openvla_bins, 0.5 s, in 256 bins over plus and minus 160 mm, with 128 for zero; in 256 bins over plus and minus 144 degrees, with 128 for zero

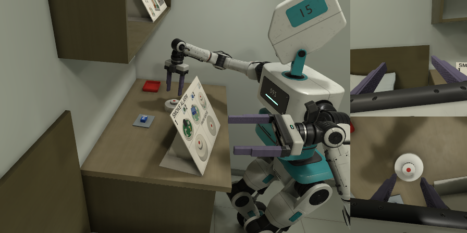R -6 -142 1604, -9 87 49, 80 36 -49, 68. L 168 49 804, -100 0 6, 5 -57 82, 128. Base. Camera 814, 4 -86 -51

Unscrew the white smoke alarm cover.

133 133 138 129 132 128 136 128 128 128 128 128 128 255 128 128 128
